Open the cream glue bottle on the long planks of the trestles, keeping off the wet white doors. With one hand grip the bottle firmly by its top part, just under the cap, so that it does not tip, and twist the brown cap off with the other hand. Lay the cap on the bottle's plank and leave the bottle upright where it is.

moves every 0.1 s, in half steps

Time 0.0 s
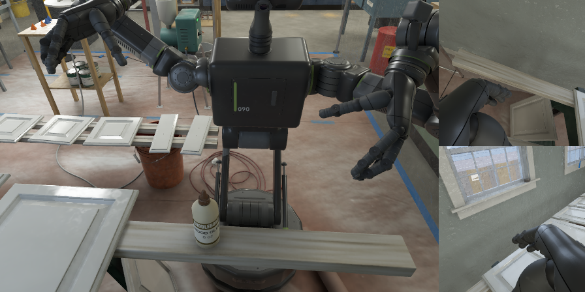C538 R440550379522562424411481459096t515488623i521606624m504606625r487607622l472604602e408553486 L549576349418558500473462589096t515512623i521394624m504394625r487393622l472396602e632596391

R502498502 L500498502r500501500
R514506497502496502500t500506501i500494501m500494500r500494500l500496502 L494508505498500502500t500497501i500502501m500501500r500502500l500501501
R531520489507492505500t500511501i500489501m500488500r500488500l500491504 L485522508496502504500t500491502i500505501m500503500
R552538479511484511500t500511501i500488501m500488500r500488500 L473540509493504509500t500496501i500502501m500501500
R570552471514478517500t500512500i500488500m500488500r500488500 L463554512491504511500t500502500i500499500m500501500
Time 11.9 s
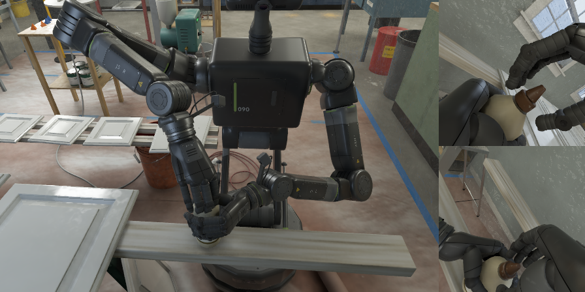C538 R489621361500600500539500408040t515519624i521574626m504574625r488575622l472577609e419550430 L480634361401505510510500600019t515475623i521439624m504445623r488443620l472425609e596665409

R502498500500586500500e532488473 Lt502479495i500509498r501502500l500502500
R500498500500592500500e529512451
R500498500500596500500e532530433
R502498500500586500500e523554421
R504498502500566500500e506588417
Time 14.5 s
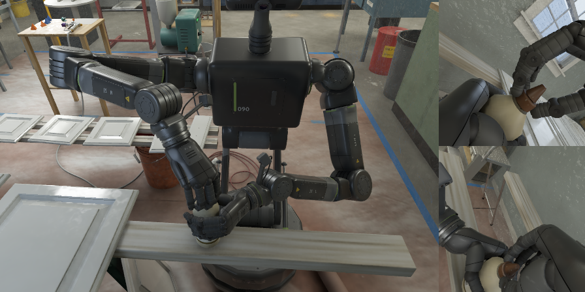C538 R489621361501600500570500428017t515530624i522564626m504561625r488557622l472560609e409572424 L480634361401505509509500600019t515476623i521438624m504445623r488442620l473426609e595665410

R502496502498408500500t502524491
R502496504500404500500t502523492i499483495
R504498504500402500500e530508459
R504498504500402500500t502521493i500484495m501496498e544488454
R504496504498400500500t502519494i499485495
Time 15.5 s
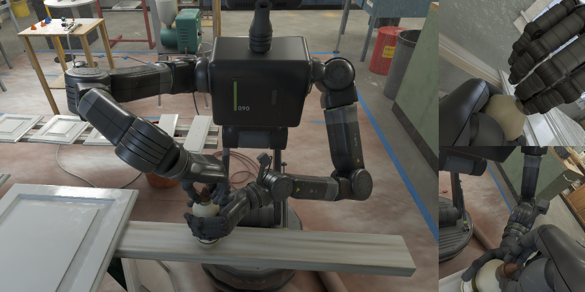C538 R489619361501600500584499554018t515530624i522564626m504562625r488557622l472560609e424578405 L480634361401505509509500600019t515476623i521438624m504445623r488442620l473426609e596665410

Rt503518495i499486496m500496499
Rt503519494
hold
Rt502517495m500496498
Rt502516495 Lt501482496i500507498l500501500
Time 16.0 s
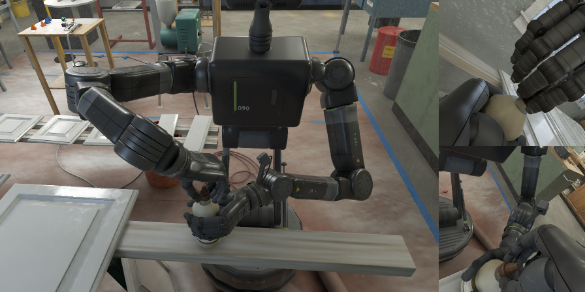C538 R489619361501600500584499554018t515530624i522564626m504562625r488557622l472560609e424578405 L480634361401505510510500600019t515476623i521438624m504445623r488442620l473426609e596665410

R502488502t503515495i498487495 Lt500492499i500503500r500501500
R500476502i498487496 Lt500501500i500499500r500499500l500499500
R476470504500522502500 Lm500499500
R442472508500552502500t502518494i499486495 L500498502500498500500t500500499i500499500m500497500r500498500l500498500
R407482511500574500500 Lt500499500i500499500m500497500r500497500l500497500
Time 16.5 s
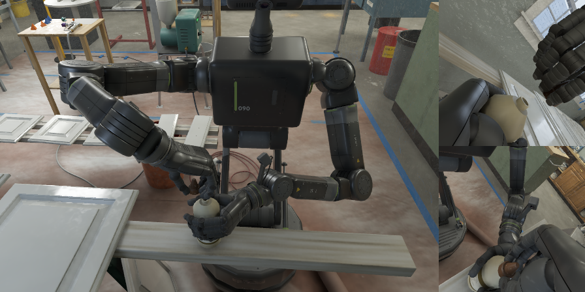C538 R481614361500600500595500532017t516530624i521564626m504560624r488557622l472560609e419575410 L480634361401505509509500600026t515480623i521435624m504443623r488440621l473424609e595665410

R389500513500580498500 Lt500502500i500496500m500494500r500495500l500496500
R391532513500580500500t502519494i499484495e418514608 Lt500509501i500487501m500487502r500488501l500493500
R407564511500578500500t502522492i499482494m501496498e431526601 L502498500500498502500t500517501i499478501m500481503r500482501l500489500
R436594508500554500500t503525491i499481493m501495498e455526573 Lt500521501i499474500m500479503r500478501l500488499
R464608505t503526490i500480493e477524534 L504496500500498500500i500481500m500477501r500477500l500488497
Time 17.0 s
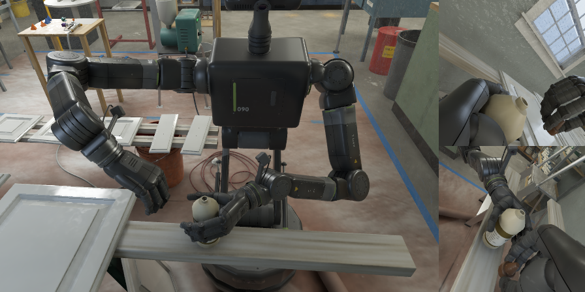C538 R458629364501600500596499474017t515531624i520564626m504560624r488557622l472560609e400579435 L480634361400505508508500600071t515500625i521408625m504419626r488416622l473409608e594666411

R486612503500504502500t503524491i500481493e494514505 L502498500500498500500t500513499i500486500m500480501r500482500l500488495
R496604500t502517495i499485495m500497499e501510492 Lt500510498i500489499m500478499r500481500l499489495
R502590502t502518494i498484495e505504487 L502500502500498500500t500507499i500493499l499492496
R504574502e504512483
R504554502t502515495i499486495m500498499e503512488 Lr500498499
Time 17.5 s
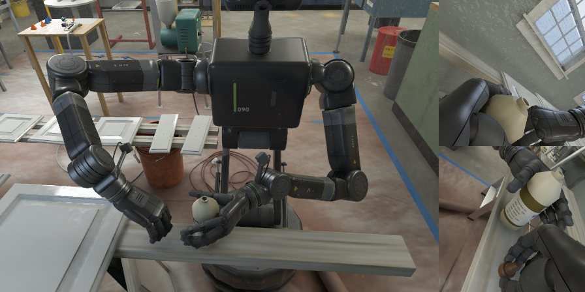C538 R457653364500600501596500473017t515531624i521565626m504561624r488557622l472560609e400582433 L480634361400505506506500600096t515512623i521395625m504394625r488394622l472395602e594667411

R502538502t502514496
R502520502 L502498502500498500500
Rt502516495m500497499
Rt503521493i500485495
Rt503525491i500483494m500496499
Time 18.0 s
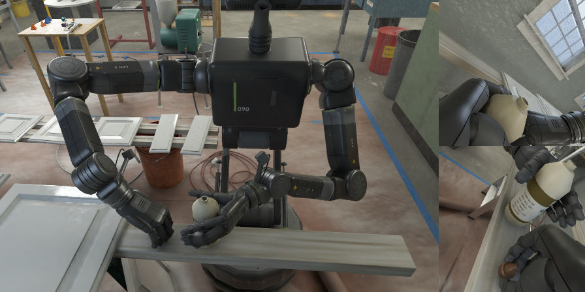C538 R457656363501600500596499473017t515530624i521564625m504560624r488557622l472560609e400584432 L480635361400505505505499600096t515512623i521396625m504394625r488393621l472395602e593667412

Rt503527490i499481494
Rm501495498
Rt505526490
Rt505524491i499483494m501496498
Rt503515496i499489497m500497499 L506496501
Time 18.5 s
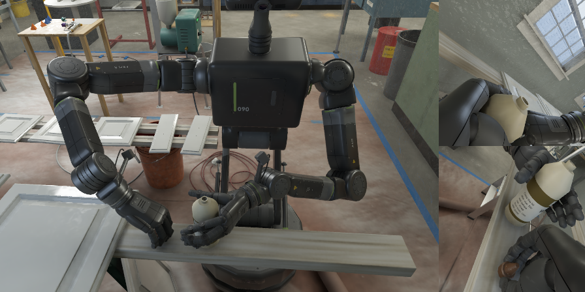C538 R457656363501600500596499473016t515530624i522564626m504560624r488557622l472560609e400584432 L480634361400505505505500600096t515512623i521396625m504394625r488393621l472395602e593667412

Rt500503500i500498500m500499500 L516496502
R502502504500498500500t499499500i500501500m500501500r500501500l500501500e506492497 L526496501
Rt499499500i500502500m500502500r500502500l500502500e506488495 L536496502
R502494504t500499499i500503500m500503500r500503500l500503500 L546494502
R500474504500500502500t500498500i500503500m500503500r500503500l500503500 L554492501e556484499
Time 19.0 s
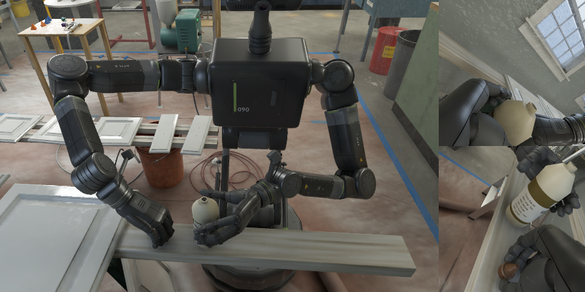C538 R457656364501600500597499474022t514527624i522566626m504563624r488560622l472562609e401582432 L488634361400505505505499600096t515512623i521396625m504394625r488393621l472395602e600667413

R498448504496502500500t501493500i500508500m500509501r500509500l500509500 L558488500e562478498
R497428508488502499500t501490500i500510499m500513500r500513500l498516500 L560484500
R495420515478500496500m500510500r500511500l500514500 L560482500
R492420519469500495500m500506500r500509500l501508500 L558476498
R490424521467500495500i499501500 L552474499
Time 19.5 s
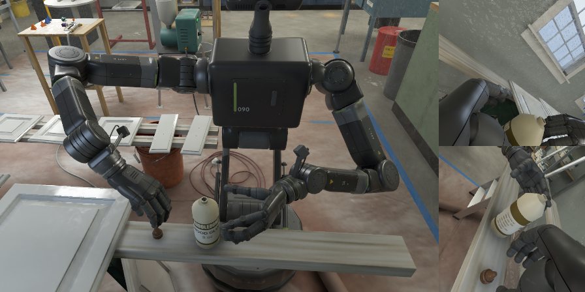C538 R456640365503599486596494474043t515518624i522576625m504575625r487574622l472578609e396580443 L502630360400505505505500600096t515512623i521396625m504394625r488393621l472395602e615661413

R486430521467500495500 L546470500
R486438521469500495500 L538472498
R490454519478500496500 L526476499
R493468513486500499500 L516482500
R499484506
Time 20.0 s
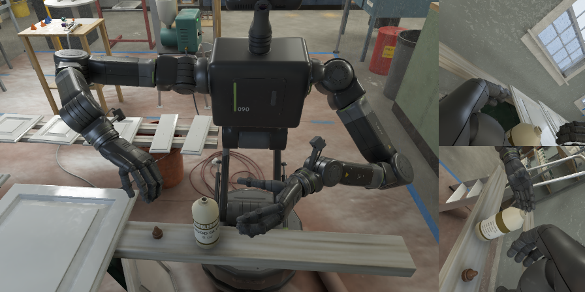C538 R452626369506593463596484476044t515517624i521576625m504576625r487576622l472579610e392587458 L510624360400505505505500600096t515512623i521396625m504394625r488393621l472395602e623655412

R502494502498500500500
hold
hold
hold
hold
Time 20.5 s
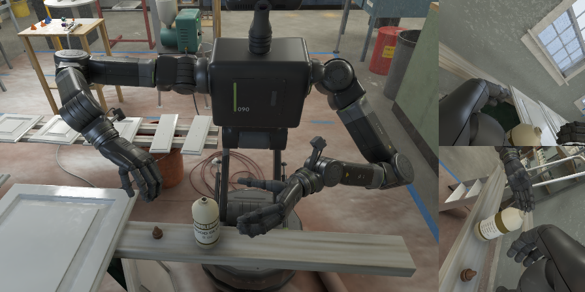C538 R453626369506593463596484476044t515517624i521576625m504576625r487576622l472579610e392587459 L510624360400505505505500600096t515512623i521396625m504394625r488393621l472395602e624655412

hold
hold
hold
hold
hold
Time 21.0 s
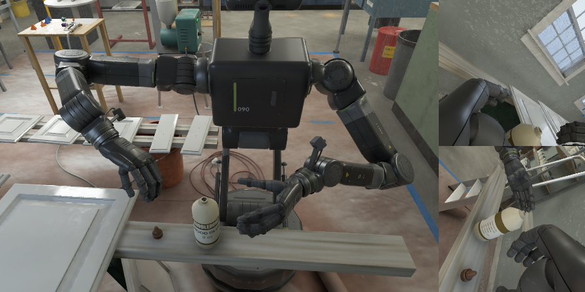C538 R453626369506593463596484476044t515517624i521576625m504576625r487576622l472579610e392587459 L510624360400505505505500600096t515512623i521396625m504394625r488393621l472395602e624655412

done
